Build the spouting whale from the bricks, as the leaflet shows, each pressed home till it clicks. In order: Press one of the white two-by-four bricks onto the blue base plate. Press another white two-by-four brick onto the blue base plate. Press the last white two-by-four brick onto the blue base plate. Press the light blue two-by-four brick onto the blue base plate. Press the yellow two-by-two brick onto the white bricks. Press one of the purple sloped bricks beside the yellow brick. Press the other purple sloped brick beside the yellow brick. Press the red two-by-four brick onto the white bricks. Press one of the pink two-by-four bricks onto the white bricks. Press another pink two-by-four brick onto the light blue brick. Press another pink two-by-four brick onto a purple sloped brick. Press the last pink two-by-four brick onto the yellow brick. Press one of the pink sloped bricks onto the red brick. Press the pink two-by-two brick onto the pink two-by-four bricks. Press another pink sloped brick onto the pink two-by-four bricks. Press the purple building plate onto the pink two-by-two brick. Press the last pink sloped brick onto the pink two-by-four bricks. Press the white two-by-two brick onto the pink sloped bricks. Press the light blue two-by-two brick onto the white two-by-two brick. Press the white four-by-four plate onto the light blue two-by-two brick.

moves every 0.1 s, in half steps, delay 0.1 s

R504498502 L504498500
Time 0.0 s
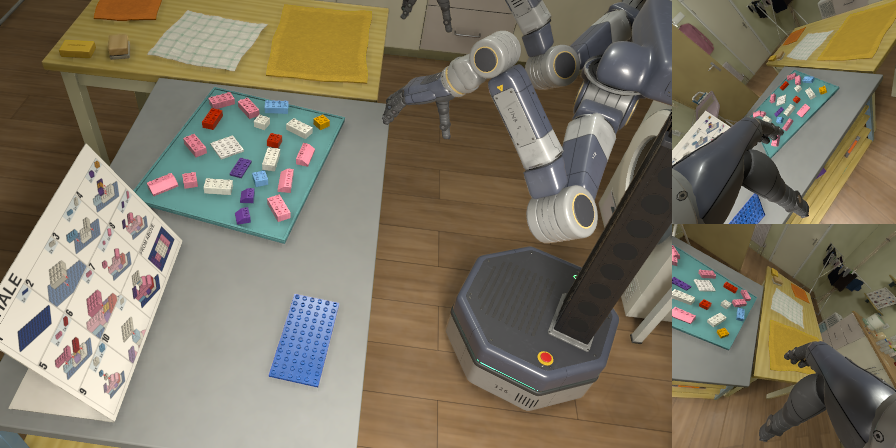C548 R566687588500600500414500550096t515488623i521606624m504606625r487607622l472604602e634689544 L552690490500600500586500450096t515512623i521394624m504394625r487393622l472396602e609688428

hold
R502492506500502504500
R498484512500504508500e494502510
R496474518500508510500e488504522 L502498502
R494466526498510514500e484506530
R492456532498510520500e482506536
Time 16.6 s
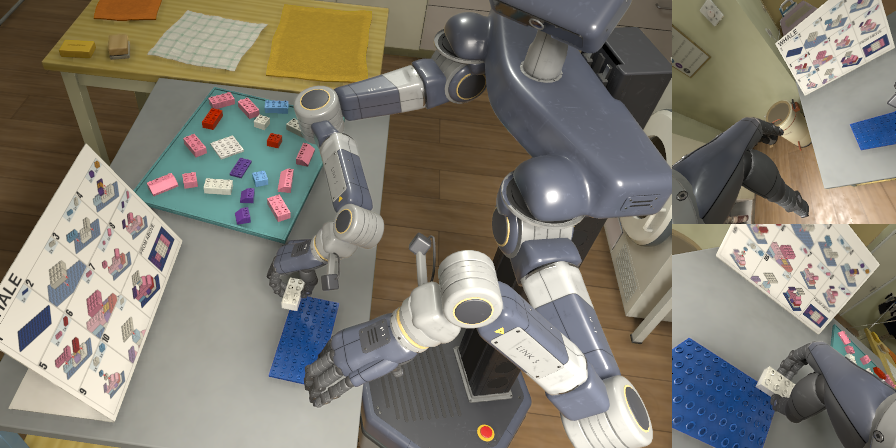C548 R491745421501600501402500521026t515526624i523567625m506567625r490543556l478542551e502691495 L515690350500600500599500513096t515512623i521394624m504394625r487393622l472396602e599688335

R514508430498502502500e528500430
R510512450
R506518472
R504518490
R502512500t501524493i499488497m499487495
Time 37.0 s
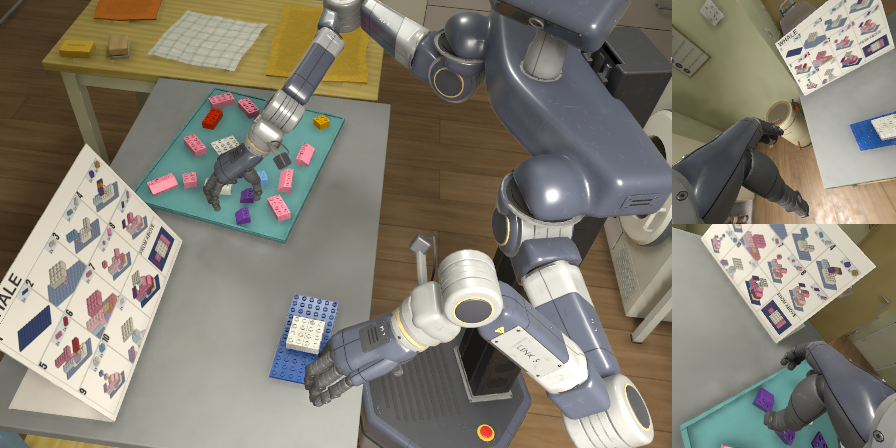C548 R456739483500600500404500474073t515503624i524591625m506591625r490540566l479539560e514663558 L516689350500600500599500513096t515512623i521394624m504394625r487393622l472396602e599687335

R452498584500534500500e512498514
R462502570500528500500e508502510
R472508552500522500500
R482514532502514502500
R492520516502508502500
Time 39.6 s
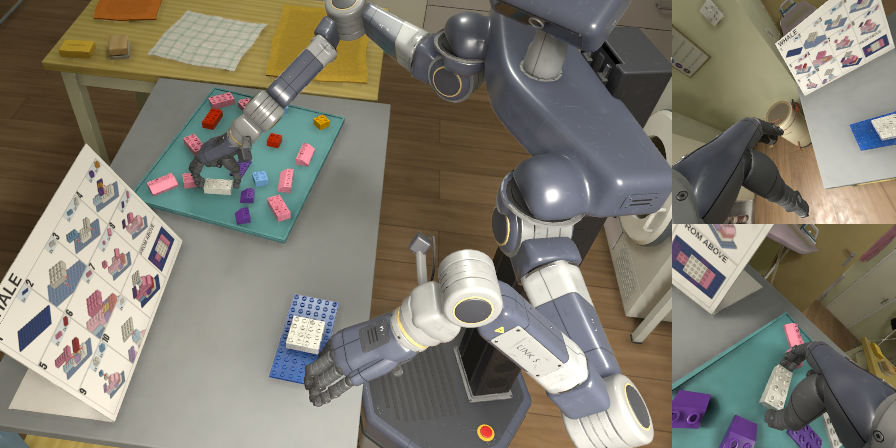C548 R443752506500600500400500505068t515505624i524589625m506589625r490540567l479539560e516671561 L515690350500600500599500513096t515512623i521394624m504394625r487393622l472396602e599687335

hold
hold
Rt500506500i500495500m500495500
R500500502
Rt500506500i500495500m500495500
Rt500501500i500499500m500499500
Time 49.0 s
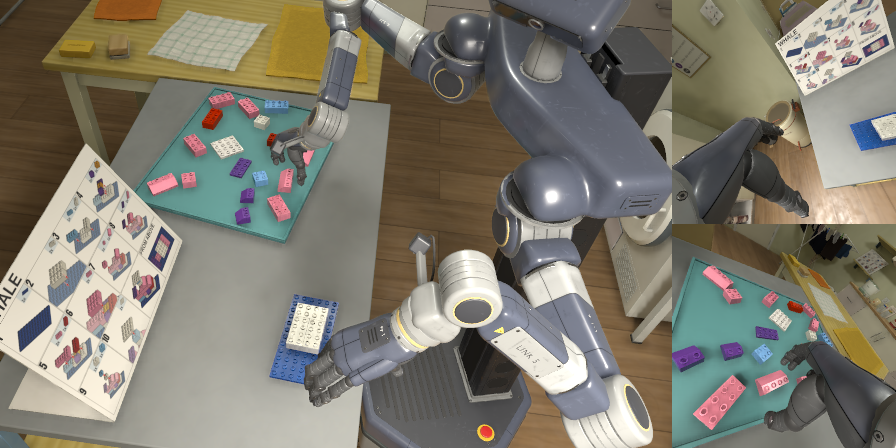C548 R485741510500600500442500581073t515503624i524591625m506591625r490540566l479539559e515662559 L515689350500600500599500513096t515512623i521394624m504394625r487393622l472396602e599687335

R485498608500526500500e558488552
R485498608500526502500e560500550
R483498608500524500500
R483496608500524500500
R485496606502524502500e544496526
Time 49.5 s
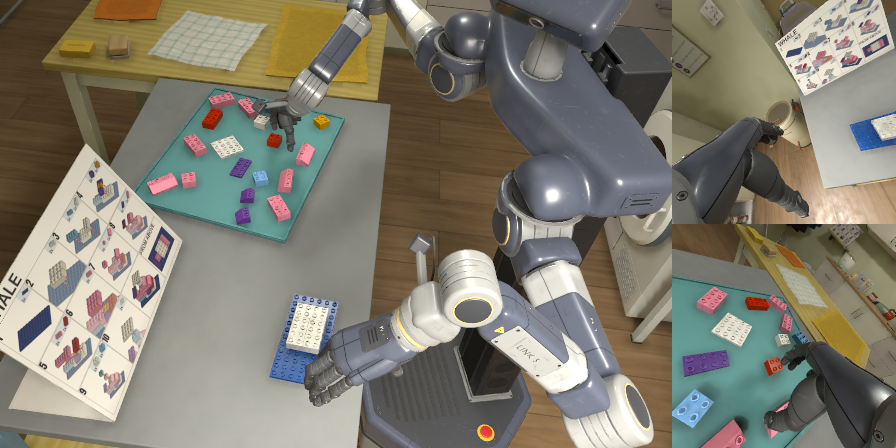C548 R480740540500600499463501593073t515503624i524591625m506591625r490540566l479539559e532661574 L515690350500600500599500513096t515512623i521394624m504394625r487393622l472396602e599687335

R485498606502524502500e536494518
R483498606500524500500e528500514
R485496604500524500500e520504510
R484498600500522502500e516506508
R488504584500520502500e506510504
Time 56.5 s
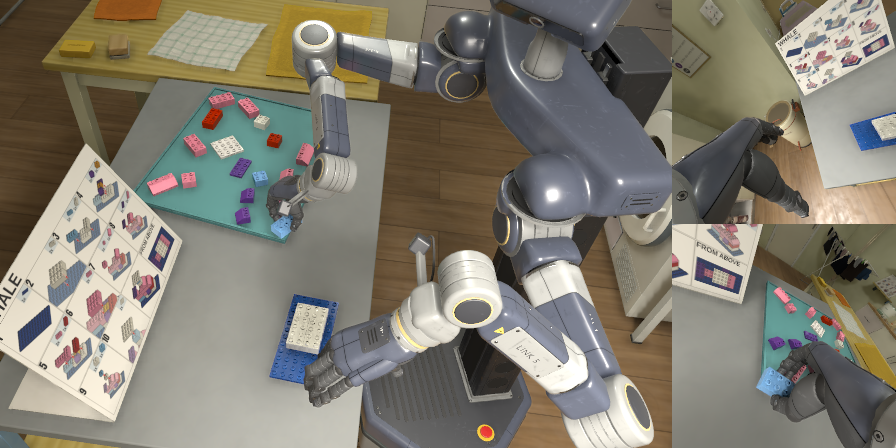C548 R486741464501600501425500566026t515526624i523567625m506567625r490543556l478542551e498670523 L515689350500600500599500513096t515512623i521394624m504394625r487393622l472396602e599687336

R515500394498480500500e502508406
R515498394498480500500e506506410
R513498394498478500500e514508412
R513500394498478500500e518506414
R513498394498478502500e524504414
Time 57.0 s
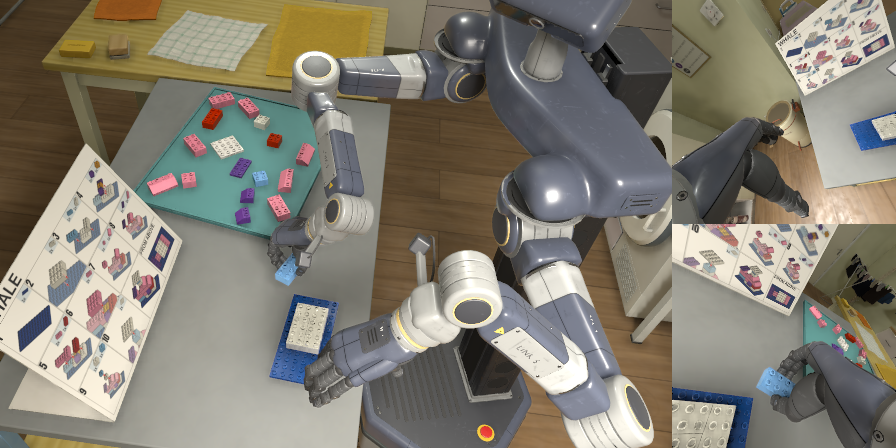C548 R489741434501600501413500549026t515526624i523567625m506567625r490543556l478542551e499672497 L515690350500600500599500513096t515512623i521394624m504394625r487393622l472396602e599687335

R513498396498478502500e530502414
R513500396498478500500e534504418
R513500396500478500500e544510420
R512500400500480502500e548510422 Le498502500
R510502414498482502500e546510434
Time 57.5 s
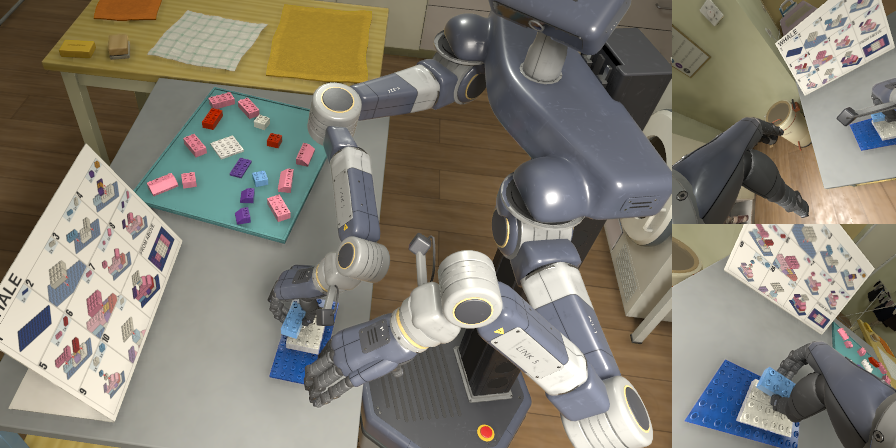C548 R492741404501600501405500530026t515526624i523567625m506567625r490543556l478542551e508673474 L515690350500600500599500513096t515512623i521394624m504394625r487393622l472396602e599688335

R510506432498486500500e542510448
R506514456498490500500
R502518478498494502500
R502516494
R502508500498498500500
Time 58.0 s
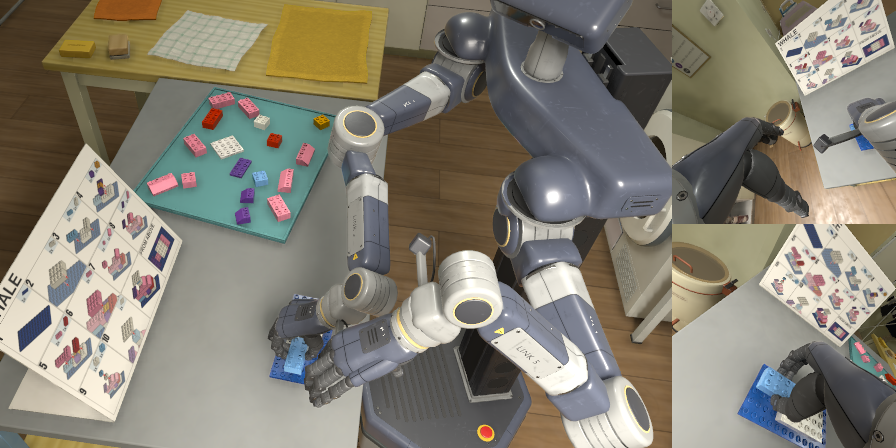C548 R494745389500600501402500521026t515526624i523567625m506567625r490543556l478542551e518676461 L515690350500600500599500513096t515512623i521394624m504394625r487393622l472396602e599687335

R500502502
hold
hold
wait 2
R502498504
R502498506
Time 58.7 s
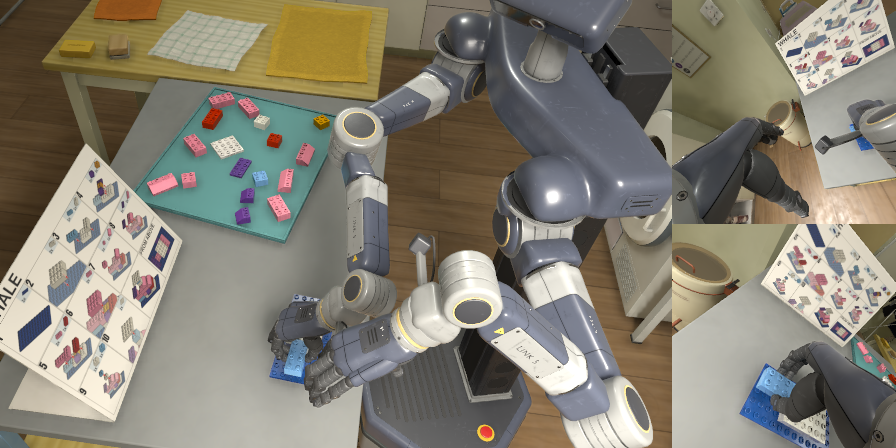C548 R494746389500600500402500520026t515526624i523567625m506567625r490543556l478542551e518677461 L515690350500600500599500513096t515512623i521394624m504394625r487393622l472396602e599687335

hold
hold
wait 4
R504510504
R504522504498500500500
R504526504
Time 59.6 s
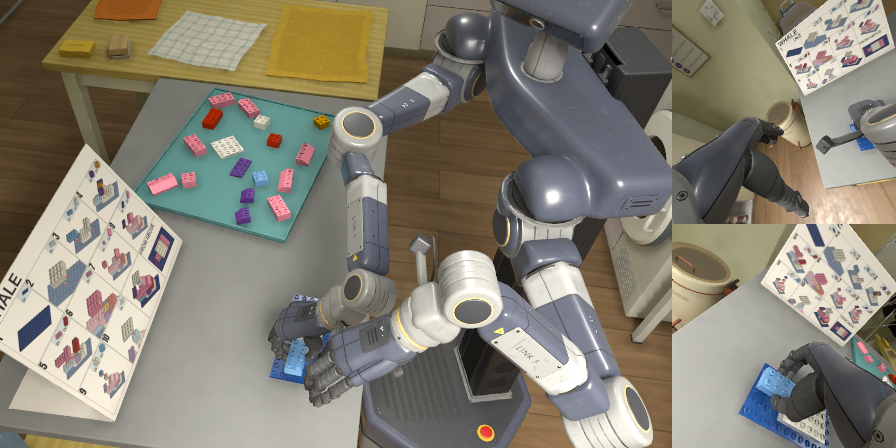C548 R494747390500600500402500520026t515526624i523567625m506567625r490543556l478542551e518678461 L515690350500600500599500513096t515512623i521394624m504394625r487393622l472396602e599687335

R504524508
R502516506
R500508504
R502504502
hold
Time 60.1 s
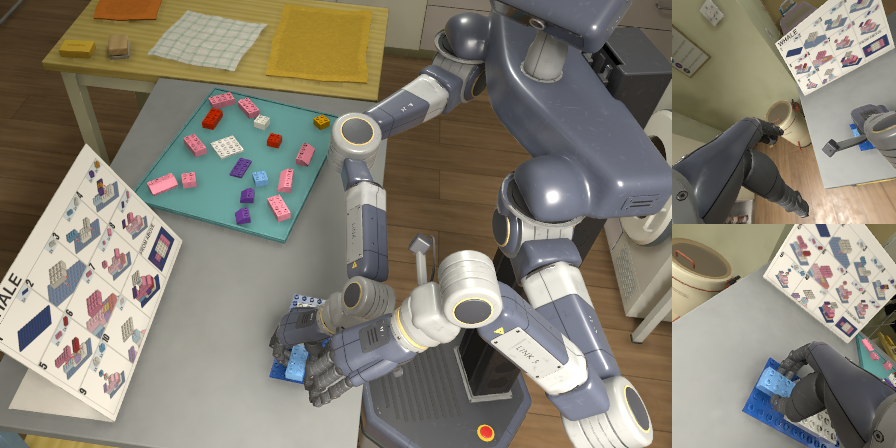C548 R494752390500600499402501520026t515526624i523567625m506567625r490543556l478542551e518681462 L515690350500600500599500513096t515512623i521394624m504394625r487393622l472396602e599687335

hold
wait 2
R502512502t503532487i499485495m499485494
R502522502t504533487i499484495m499484494
R502528504500500498500t504534486
R502532502
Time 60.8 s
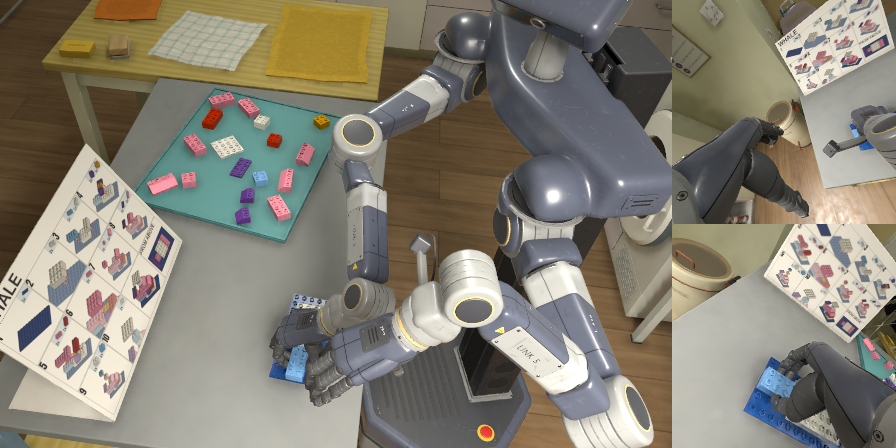C548 R494754390500600499402500520025t515526624i524567625m506567625r490543556l478542551e518682461 L516689350500600500599500513096t515512623i521394624m504394625r487393622l472396602e599687335

R502534502500500494500
hold
R504524502
R504514502502498498500
R504508502502498500500e502496496
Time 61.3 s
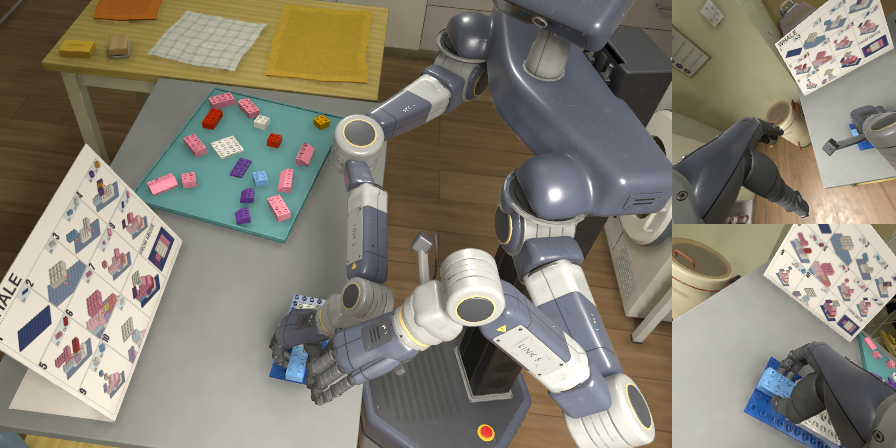C548 R494754390501600498402501521025t515525624i524566624m506566624r490543556l478542551e518683462 L516690350500600500599500513096t515512623i521394624m504394625r487393622l472396602e599688335

R504504502
R504504502500500500500
Rt504534487i497484495m500484493
hold
hold
R504502502t503526491i499488496m499488495
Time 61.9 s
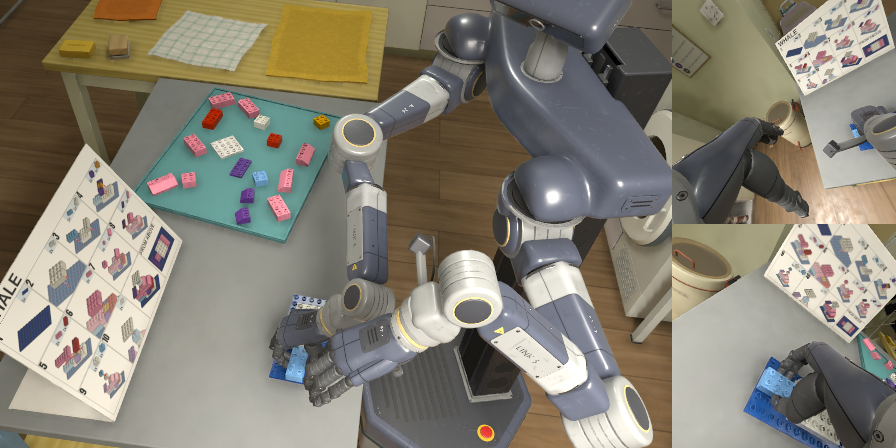C548 R494753390500600499402500520026t515526624i523566625m507566625r490543556l478542551e518681461 L515690350500600500599500513096t515512623i521394624m504394625r487393622l472396602e598687335

R504500502t501509498i500496499m499496499
R504498502t500499500i500501500m500501500
R504494504t500498500i500502500m500502500
R502480504t500497500i500503500m500503500
R500464506t500497500i500504500m500504500
R502454520500504500500t500493500i500507500m500507500r500500503l501498503
R504452540502506500500t500495500i500505500m500505500r500499504l501497504
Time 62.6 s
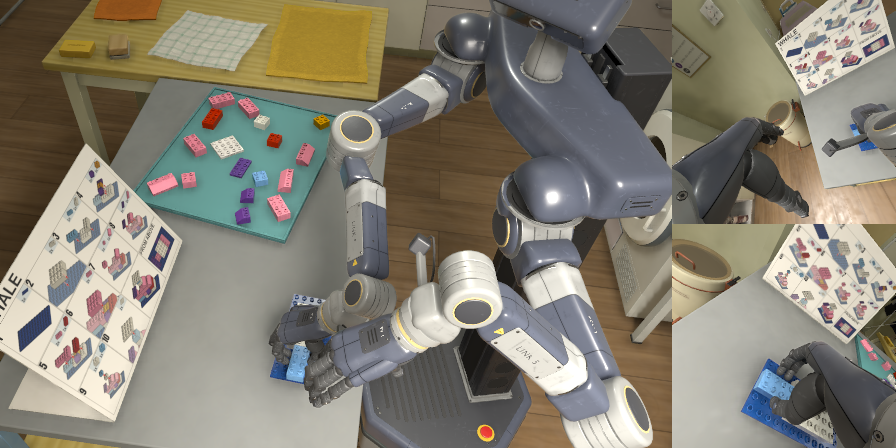C548 R494750390500600499402501520034t515522624i524570625m506570625r490543556l478542551e517679462 L515690350500600500599500513096t515512623i521394624m504394625r487393622l472396602e599687335

R504466570502508500500t500497500m500503500r500498507l500499503e462470546
R504482596502512500500r500500504l500499502
R507492608502514500500r500500503l500500502
R507498610504512498500t500501500r500500502e460494574
R507498610504512498500r500500502l500500502e464492576
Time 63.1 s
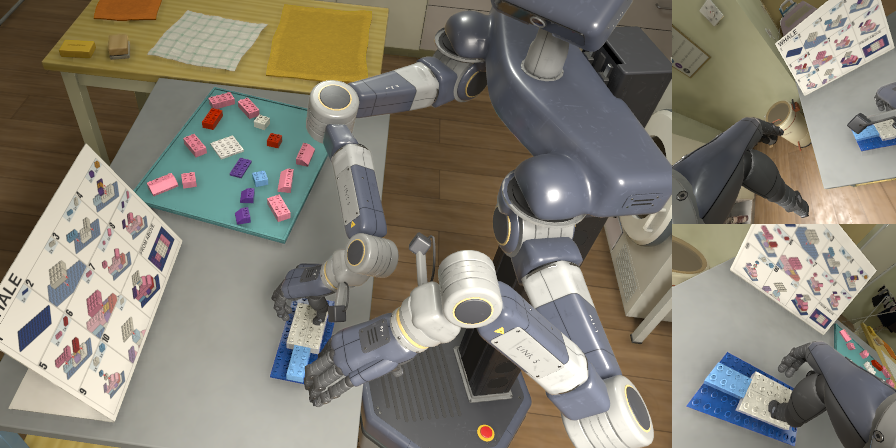C548 R495742411500600500404500529043t515517624i524575625m506575625r490541563l478540555e506673478 L515690350500600500599500513096t515512623i521394624m504394625r487393622l472396602e599687336

R507498610504512498500r500500502e470494576
R507496610504514498500l500500502e476492578 Le498500500
R507498610504514498500r500499501e482494580
R507498608504512500500r500499501e486488582
R507498608504512500500l501500501e494466574
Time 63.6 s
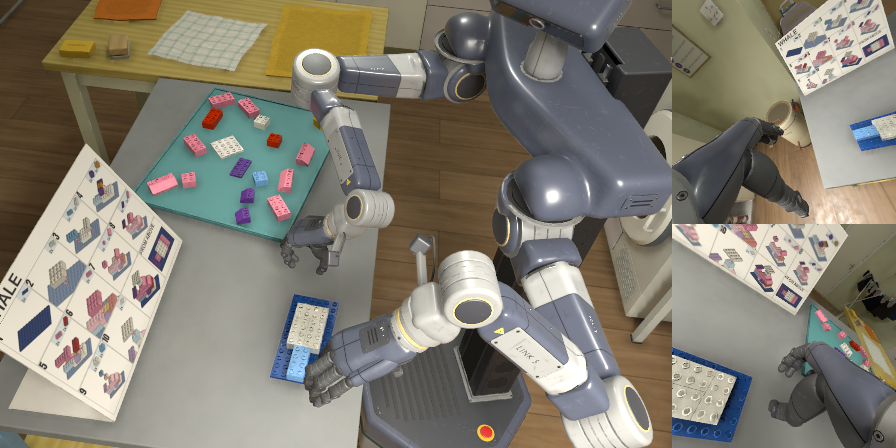C548 R497741441502600503408500540043t515518624i524575625m507575625r490541565l478540558e499671500 L516690350500600500599500513096t515512623i521394624m504394625r487393622l472396602e599688335

R509498610504512498500e500460576
R509498608504512498500e504476582
R507496608502514498500l500499501e510484588
R507496610502514498500e516484596
R507498608504512498500e524486592
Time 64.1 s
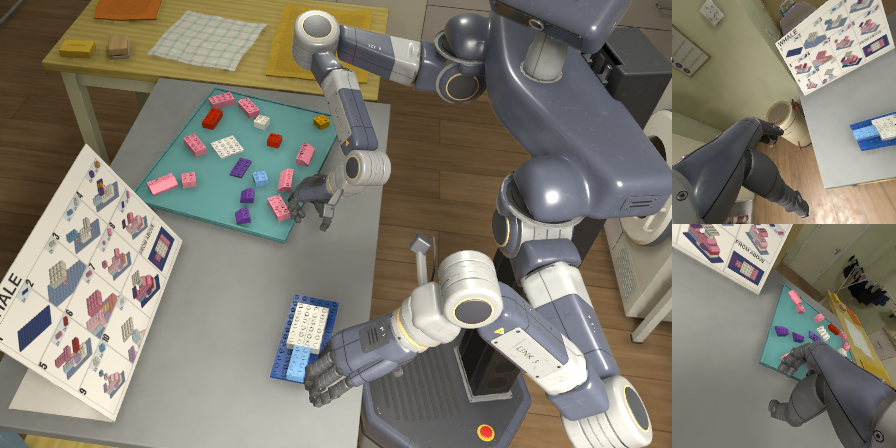C548 R499741471503600505414500551043t515518624i524575625m507575625r490540566l479539559e499664524 L515690350500600500599500513096t515512623i521394624m504394625r487393622l472396602e599688335

R507498608504512498500e534480590
R507498608504512498500e542476596
R507496608502512498500e554474594
R507498608502512498500e566478598
R507498608502512500500e578498598
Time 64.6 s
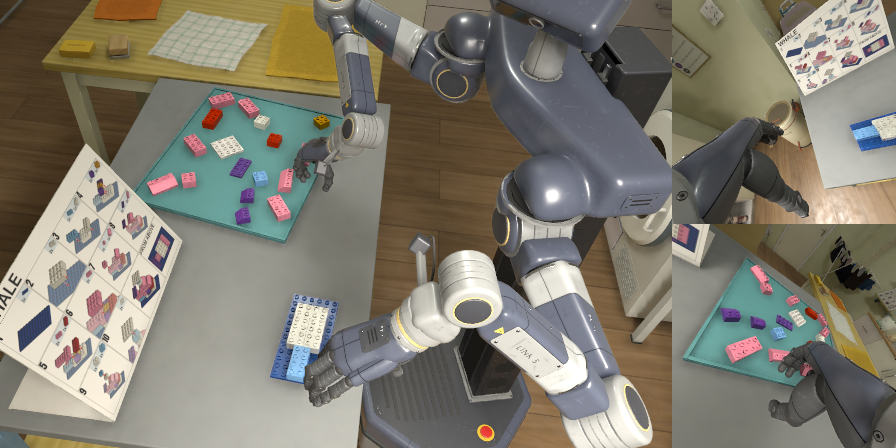C548 R500740501506600507420501561043t515518624i524575625m507575625r490540566l478539560e510658551 L515690350500600500599500513096t515512623i521394624m504394625r487393622l472396602e599688335

R507496608504512500500e590508600
R507496610504512498500e604508591
R507498610502514498500
R507498608502514498500
R507496608502512500500e616496545
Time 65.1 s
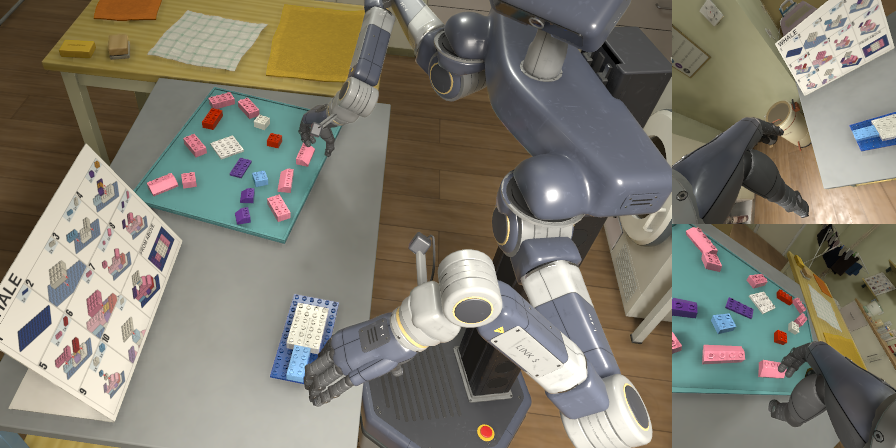C548 R502739531508599508428501570043t515518624i524575625m507575625r490540566l478539560e537657576 L515690350500600500599500513096t515512623i521394624m504394625r487393622l472396602e599688335

R507496608502512500500e614500535
R507498606502512498500e596488520
R506498600504512498500e576480510
R504502584502510500500e554488502
R504508564502508500500e536494502
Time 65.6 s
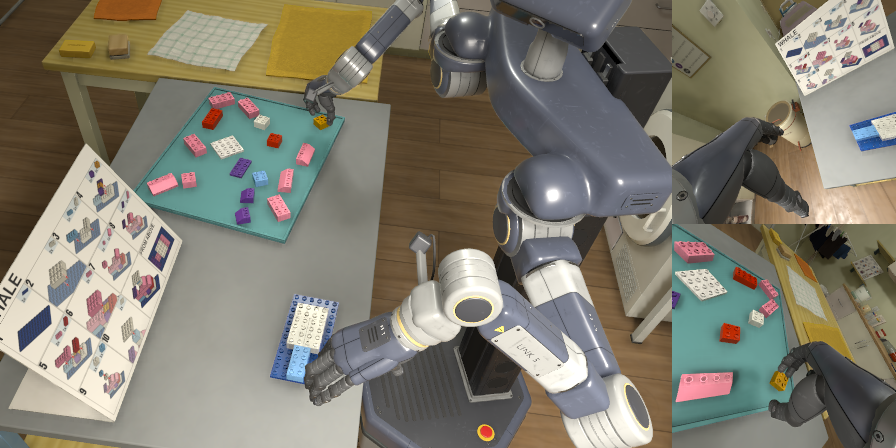C548 R504739560511599509437500577043t515518624i524575625m507575625r490540566l478539560e565653584 L516689350500600500599500513096t515512623i521394624m504394625r487393622l472396602e599688335

R504516540502506500500e512498500
R502520520e496500500
R500516506e490502500
R502510502
hold
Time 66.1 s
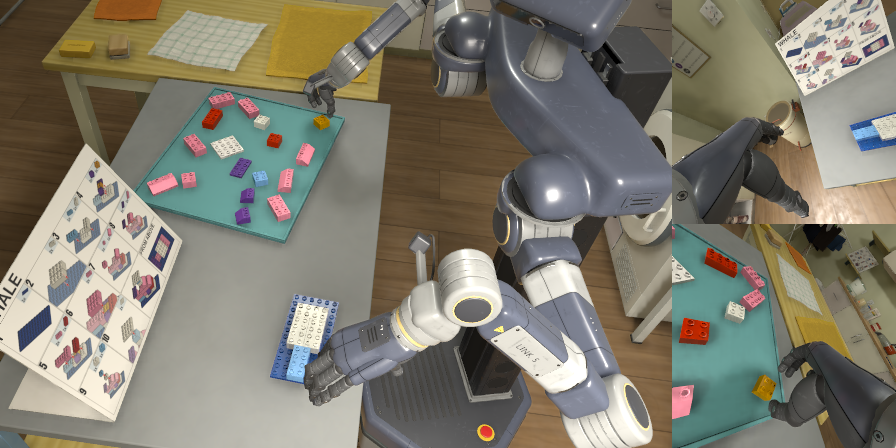C548 R504743570512599509440500580043t515518624i524575625m507575625r490540566l478539560e569653585 L515689350500600500599500513096t515512623i521394624m504394625r487393622l472396602e598688335

R502500500500502500500
hold
hold
hold
hold
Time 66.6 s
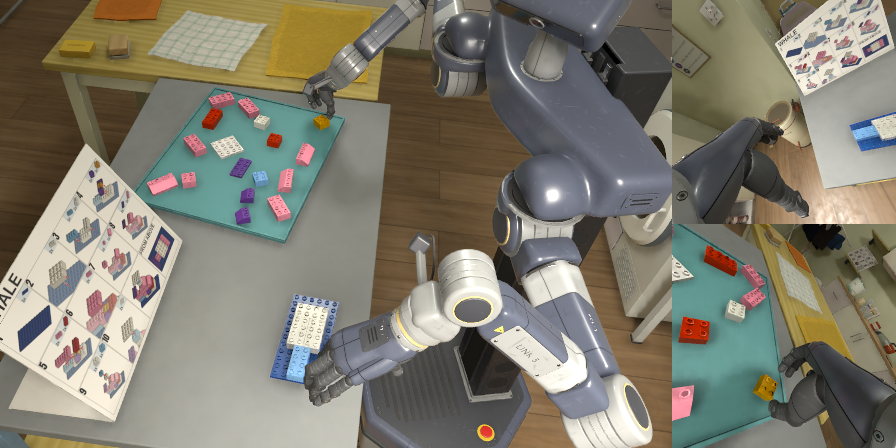C548 R504744570512599509441500580043t515518624i524575625m507575625r490540566l478539560e569653585 L515690350500600500599500513096t515512623i521394624m504394625r487393622l472396602e599688335

hold
R502500498
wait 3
R500514500500498500500
R498530500
R498536500
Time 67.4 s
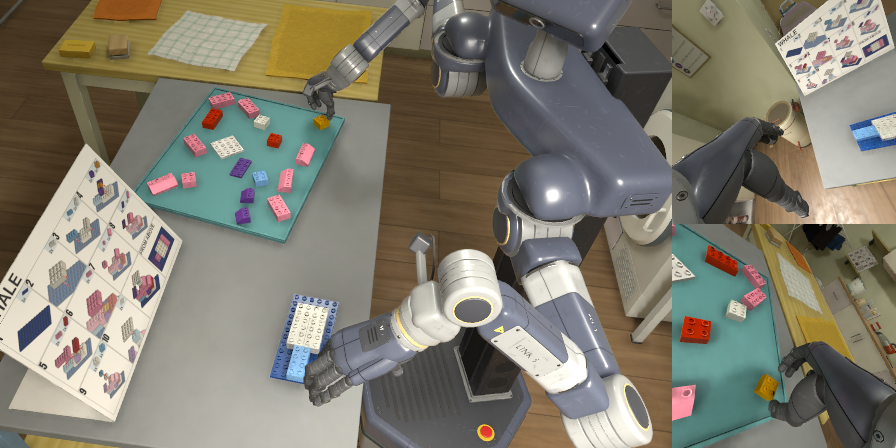C548 R504745570512599509440500580043t515518624i524575625m507575625r490540566l478539560e568654585 L515690350500600500599500513096t515512623i521394624m504394625r487393622l472396602e599688335

R500534500
R502522500
R502510500
hold
hold
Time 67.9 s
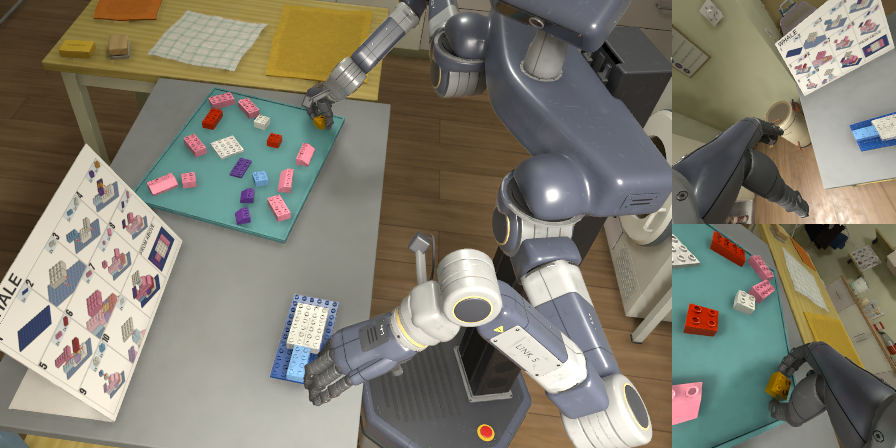C548 R503752570512599509440500580043t515518624i524575625m507575625r490540566l478539560e566661586 L515690350500600500599500513096t515512623i521394624m504394625r487393622l472396602e599688335

hold
R502500500t500504500i500496500m500495500
hold
Rt500504500i500496500m500495500
Rt500504500i500496500m500495500
Ri500496500m500495500
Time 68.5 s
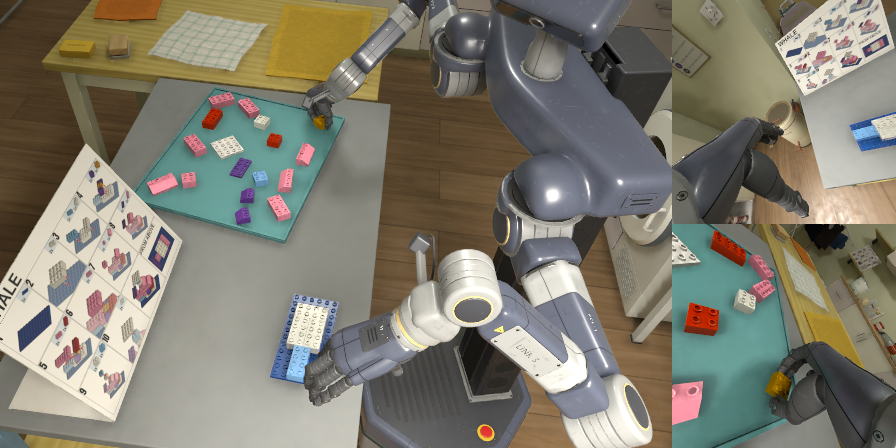C548 R503753570512599509440500580034t515522624i524571625m506570625r490540566l478539560e566661586 L515690350500600500599500513096t515512623i521394624m504394625r487393622l472396602e599688335

Rt500503500i500496500m500495500
Rt500499500i500496500m499500500
Rt500501500i500501500m500499500
Rt501510498i500497499m500495498r500500499l500501499
Rt502521495i499493498m500490496r500500497l501500497
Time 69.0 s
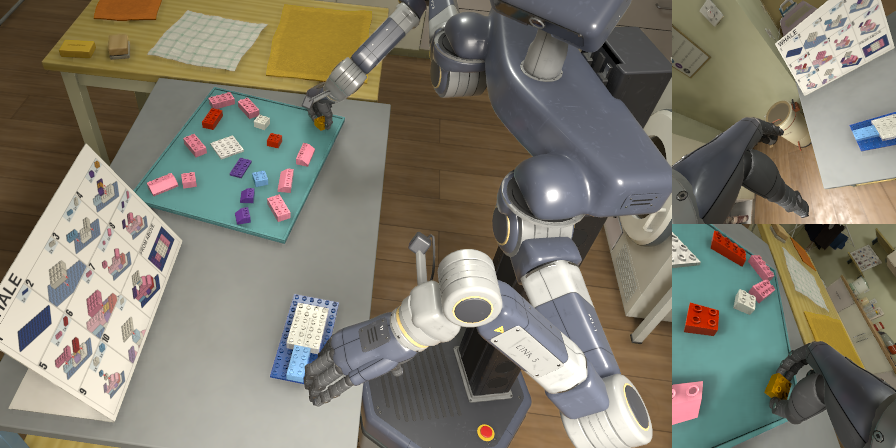C548 R503753570512599509440500580030t515522624i524568625m506567626r490540566l478539560e566661586 L515690350500600500599500513096t515512623i521394624m504394625r487393622l472396602e599688335

Rt502526492i498488497m499487495l501500497
Rr500500497l501501497
R502490500i499488496m499487495r500500497l501501497
R504472500r500500497e506472496
R504458492500498500500r500500497l500500498e506462494
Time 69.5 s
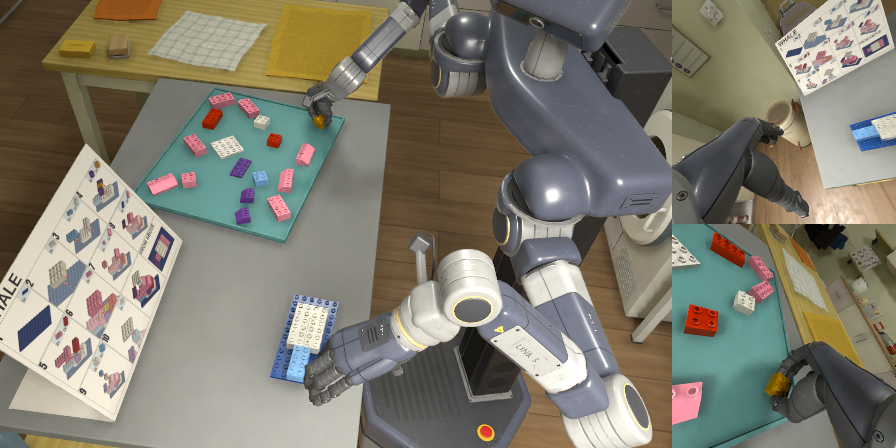C548 R503751570512599509440500580026t515525624i523567625m506566625r490540562l479540555e566660586 L515690350500600500599500513096t515512623i521394624m504394625r487393622l472396602e599688335

R502448478500496500500e502462492
R500454450500492500500i498488497r500501497l500500498e484474492
R498474418500488500500e452494492
R498490398500486500500e424514490
R497498392500486500500r499501498l500501499e406524484
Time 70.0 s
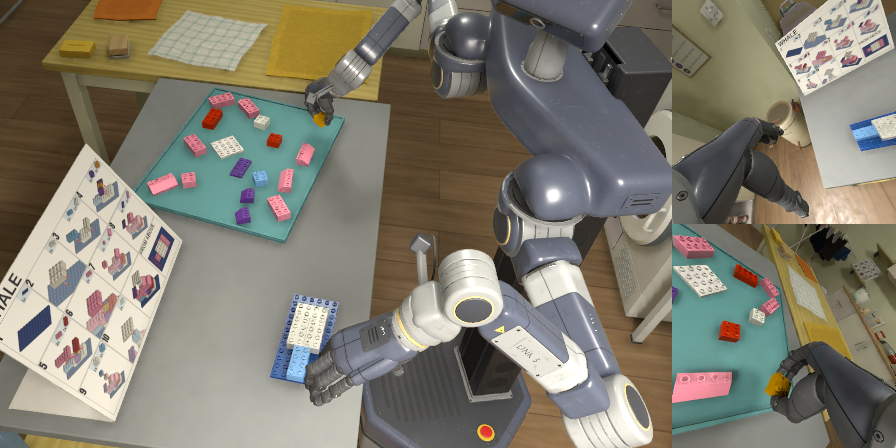C548 R503741556511599510434500575026t515525624i523567625m506566625r490541558l479540553e562653584 L516690350500600500599500513096t515512623i521394624m504394625r487393622l472396602e599688335

R499500390500486500500e396530477
R501500390498486500500e392532463
R499500392498486500500r500502499l500501499e390536447
R499500392500486500500e388536433
R499500390500486498500e392532419
